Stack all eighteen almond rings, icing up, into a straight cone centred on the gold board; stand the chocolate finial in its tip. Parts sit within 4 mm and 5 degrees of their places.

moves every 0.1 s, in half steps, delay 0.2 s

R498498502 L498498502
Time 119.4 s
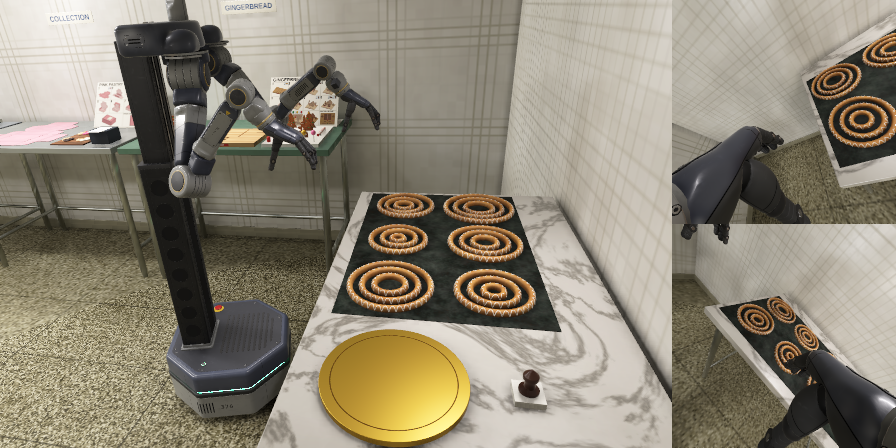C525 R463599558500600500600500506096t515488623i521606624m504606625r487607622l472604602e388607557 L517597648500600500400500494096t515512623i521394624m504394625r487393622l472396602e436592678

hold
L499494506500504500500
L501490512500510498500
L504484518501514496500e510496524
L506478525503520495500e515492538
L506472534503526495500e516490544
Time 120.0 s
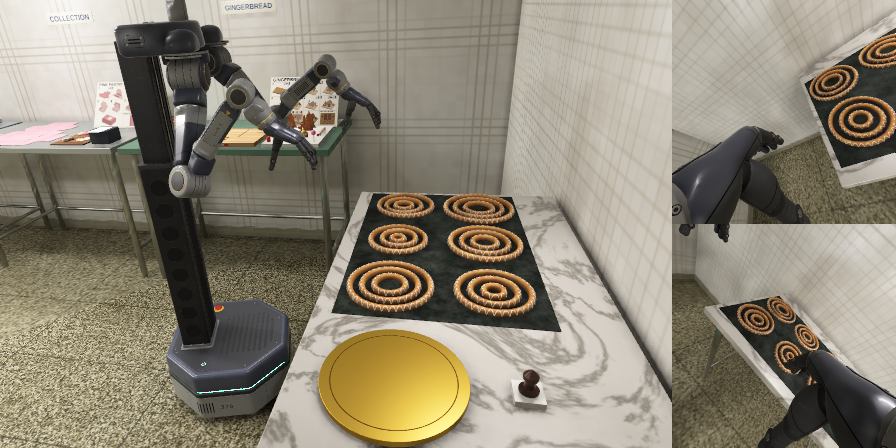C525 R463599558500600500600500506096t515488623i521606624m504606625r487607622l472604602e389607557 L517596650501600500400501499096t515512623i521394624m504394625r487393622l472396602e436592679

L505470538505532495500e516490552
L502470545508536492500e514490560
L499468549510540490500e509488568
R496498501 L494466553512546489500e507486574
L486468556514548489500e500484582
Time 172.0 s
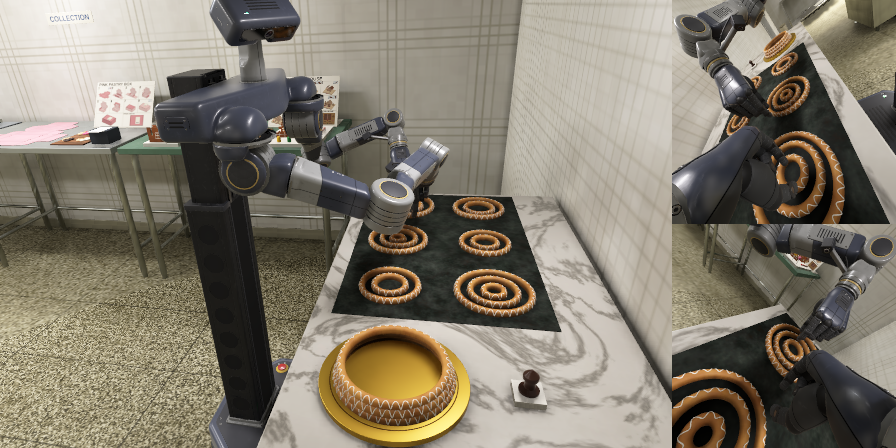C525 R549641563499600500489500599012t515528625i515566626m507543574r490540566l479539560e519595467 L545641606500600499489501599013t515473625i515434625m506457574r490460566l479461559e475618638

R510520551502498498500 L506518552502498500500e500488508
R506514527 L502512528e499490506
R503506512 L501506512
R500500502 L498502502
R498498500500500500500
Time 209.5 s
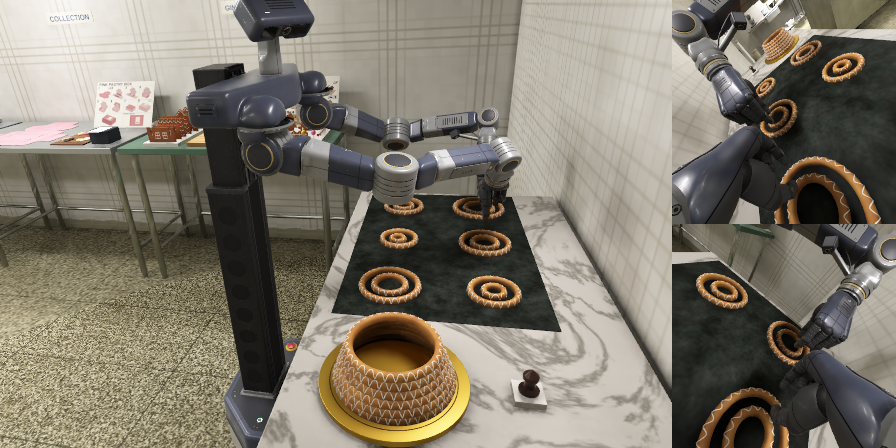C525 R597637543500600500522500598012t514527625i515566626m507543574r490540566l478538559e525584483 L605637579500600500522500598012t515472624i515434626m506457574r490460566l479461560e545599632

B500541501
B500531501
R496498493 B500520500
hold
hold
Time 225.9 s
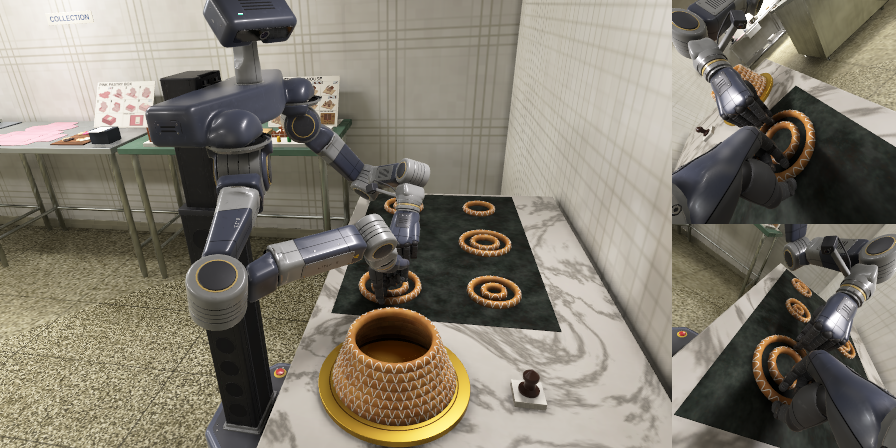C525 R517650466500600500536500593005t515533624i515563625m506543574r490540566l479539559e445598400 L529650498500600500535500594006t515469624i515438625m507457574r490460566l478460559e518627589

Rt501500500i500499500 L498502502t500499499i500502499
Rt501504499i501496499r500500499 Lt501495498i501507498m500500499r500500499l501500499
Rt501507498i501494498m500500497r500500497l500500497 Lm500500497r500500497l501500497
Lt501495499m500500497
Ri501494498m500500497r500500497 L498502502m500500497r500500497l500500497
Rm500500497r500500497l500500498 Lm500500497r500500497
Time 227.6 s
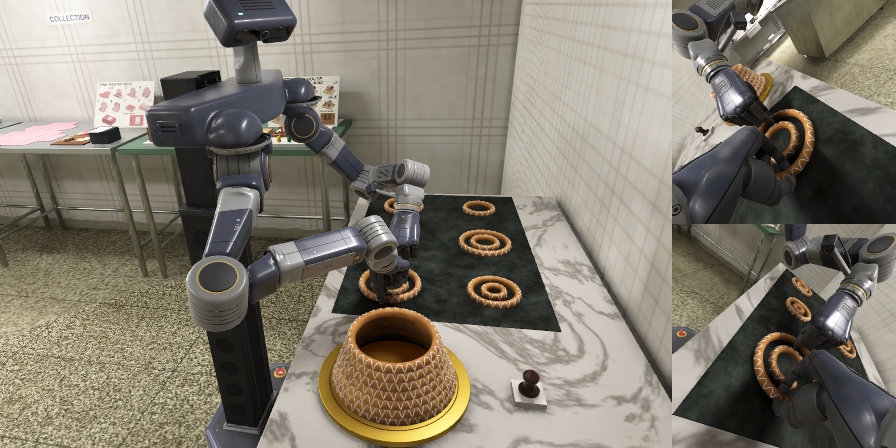C525 R517649466500600500536500593001t515535624i516560625m507544566r490541559l478541553e445598400 L529649498500600500535500594002t515466624i516442625m507455566r490459558l478459553e518627589

R494478454e474482496 L494476454
R492480430e462480496 L492480430
R490464420e462476496 L490464422
R490442422e470470495 L491440424
R490426430e478462493 L493426432
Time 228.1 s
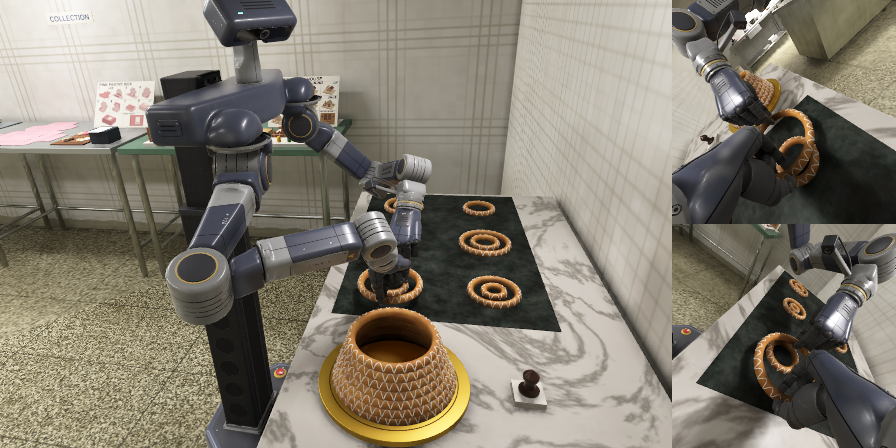C525 R516644457500600500536500593001t515535624i516560625m507544566r490541559l478541553e440594399 L528643488500600500535500594003t515466624i516442625m507455566r490458558l478459553e525622581

R492420436e486460493 L492420438
R493428432e488464494 L493426432
R490442422e489468496 L490440422
R488462410e489476498 L490460410
R488478402e496486499 L488478404
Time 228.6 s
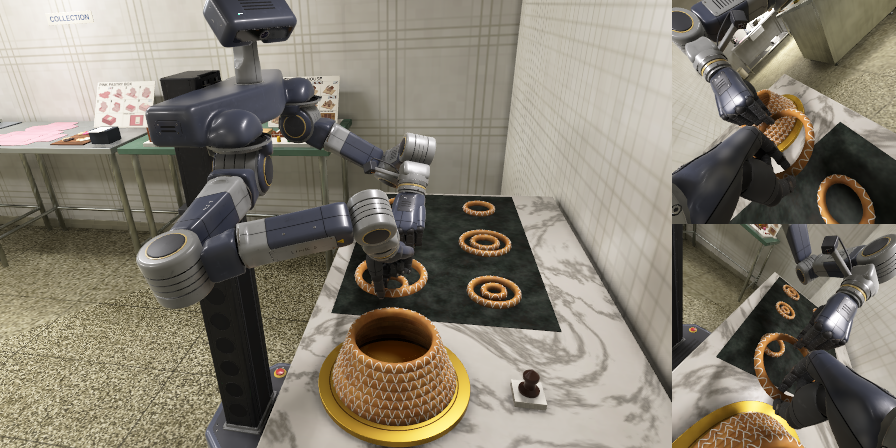C525 R513623434500600500536500593001t515536624i516560625m507544566r490541559l478541553e433585398 L525623466500600501535500594002t515466624i516442625m507455566r490458558l478459553e535607560

R489492400e504494499 L489492400
R488500400e508496498 L490500402
R488504404e513488495 L490502404
R490502410e519486494 L490502410
R489500427 L491502426
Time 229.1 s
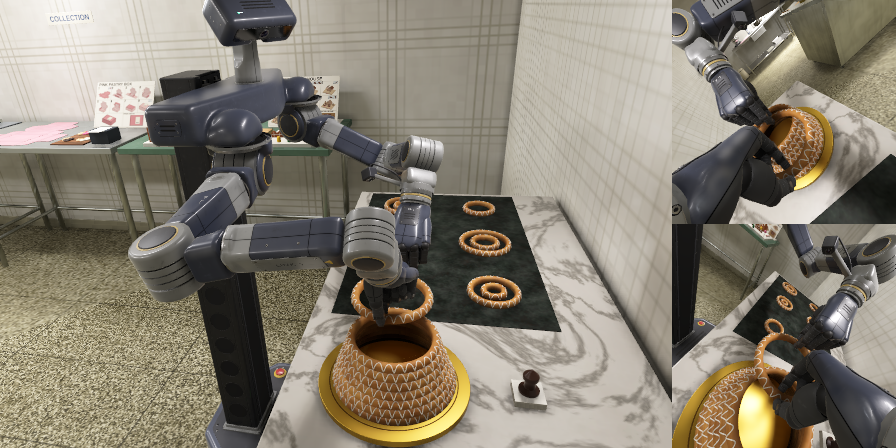C525 R511620409500600501536499593001t515536624i516560625m507544566r490541559l478541553e431581398 L523619441499600501535499594002t515466624i516442625m507455566r490458558l478459553e531594537

R491500445 L493500444
R495500468 L497500468
R497498486 L499500488
L500500500
Lt499495498
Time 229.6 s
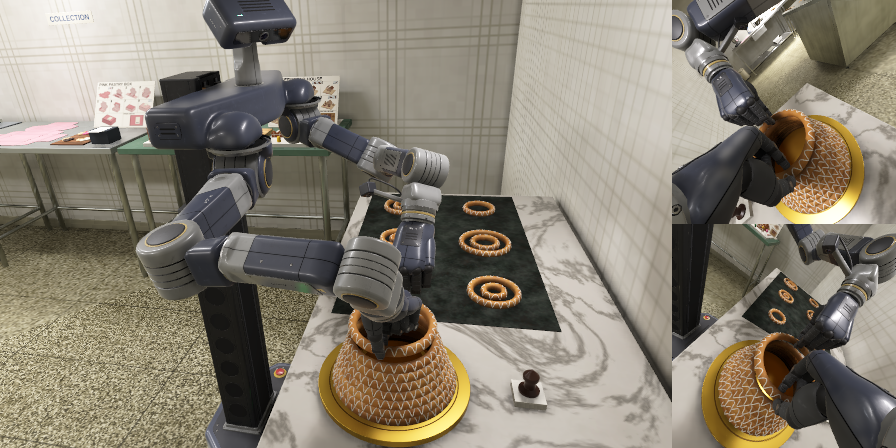C525 R509621390500600501536499593001t515536624i516560625m507544566r490541559l478541553e435579396 L521620422500600501535500594002t515466624i516442625m507455566r490458558l478459553e521586520

R498498502
hold
hold
hold
hold
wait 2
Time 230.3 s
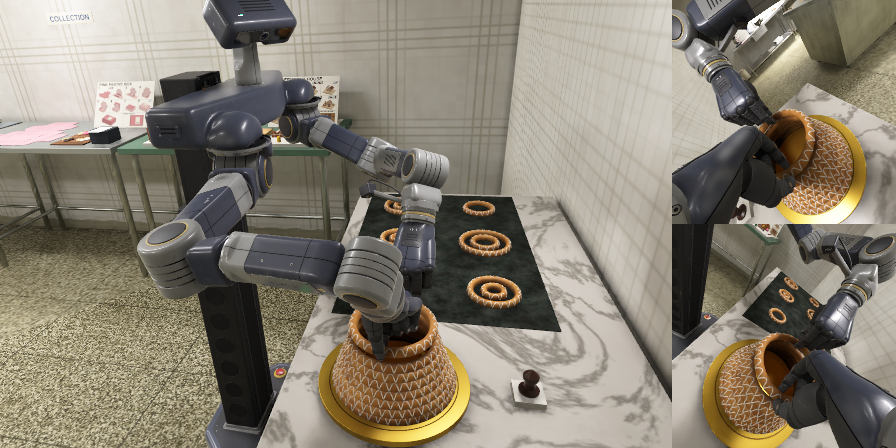C525 R509621390500600500536500593001t515536624i516560625m507544566r490541559l478541553e435579396 L521620421500600500535500594002t515466624i516442625m507455566r490458558l478459553e520586519

R498508502 L499510504
R500518500 L499518504
R500518500 L501518504
R498510502 L499510504
L499504504
R497500503
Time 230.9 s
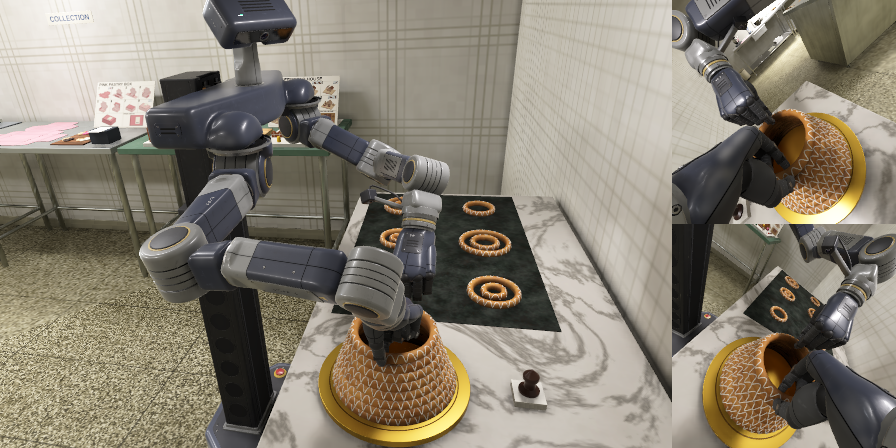C525 R509624390500600500535500593001t515536624i516560625m507544566r490541559l478541553e436581397 L521624421500600500535500594002t515466624i516441625m507455566r490458558l478459553e520588520

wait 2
Rt501504499i500495499m500501500r500501500 Lt501497500i501505499
R498498500t500501500i500498500m500501500 L497498503t500499500i500502500
Rt500499500i500501500m500499500r500499500 L497496503t500501500i500499500
R498496502t500498500i500502500m500499500r500499500 L498496502t500502500i500498500
R498490502t500496500i500503500e500488500 L498490502t500503500i500497500
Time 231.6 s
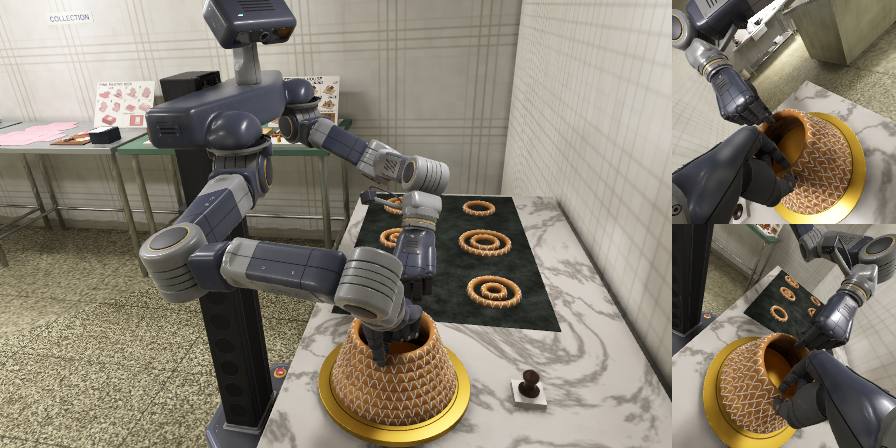C525 R509624390500600500536500593002t515536624i515561626m507544565r490542559l478541553e436581397 L521624421500600500535500594003t515466624i516441626m507455566r490458558l478459553e520588520

R498482502t500495500i500504500 L497482503t500504500i500496500
R499470504t500494500m500500502r500500502l500500502 L497470505i499495499m500500502r500501503l501501502
R501462506r500498503l500500503 L499464506t500503500r500501505l500501504
R508458519m500500506r500499506l500499503 L508458519m500502505r500500504
R519460537l500500503 L518458535r500499503l500500503
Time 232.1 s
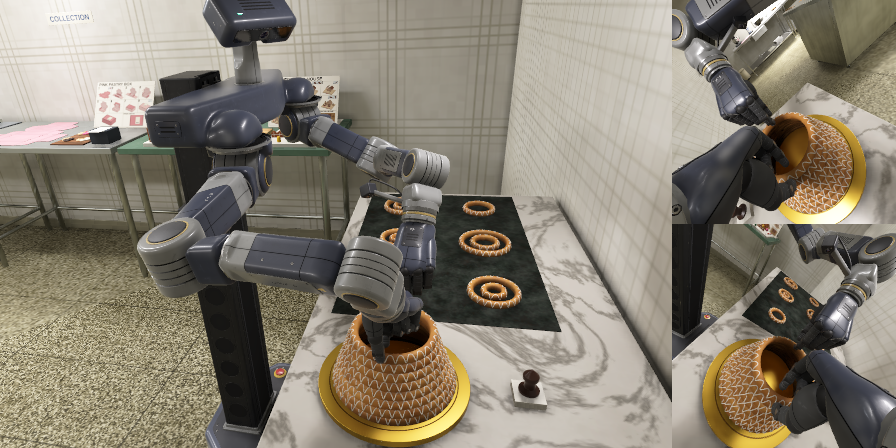C525 R509619390500600500536500593010t515529624i516566626m507543567r491541560l478541554e435579396 L521619422500600500535500594010t514471624i515435625m507455567r490459560l479460554e520586519

R537472561m499500505l500500502e520488498 L537472561m499500505r500500502e541502546
R552484583500498500500l500500502e528492496 L550486583m499500502r500500502l501500502e550516567
R558492591m500500502r500501501l501499502e536500496 L554496592m500500502e547522569
R558498593m500501501e545506498 L554498592500498502500m500500502r500501501
R556500592e549504499 L553498590r500501501l500501501
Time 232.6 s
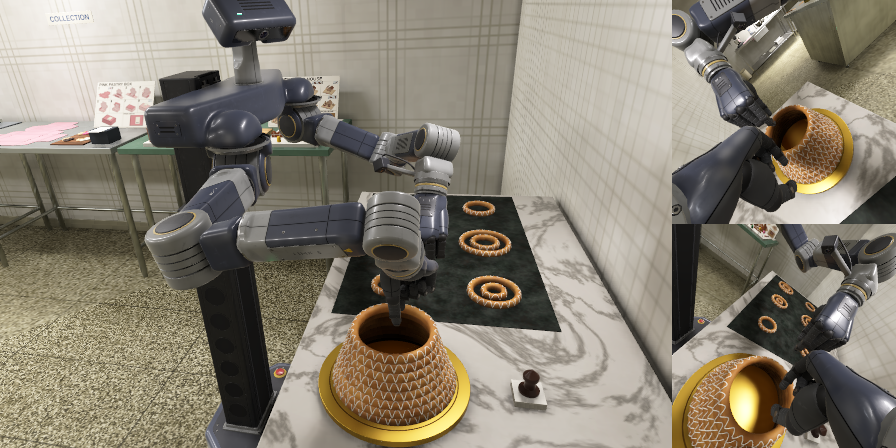C525 R518612404500600500535500594011t515528624i516566626m506543573r491540565l478540558e439575396 L530612436500600500535500594012t514472624i515434625m506457573r490459565l479460558e529586530

R553500590500498498500e553496500 L553500590m500499501
R553502590e560500503 L553504590
R555506590e563504506 L553508590500498500500
R557512590502498498500e566506510 L553514588
R555518590e569504513 L551520589502498500500
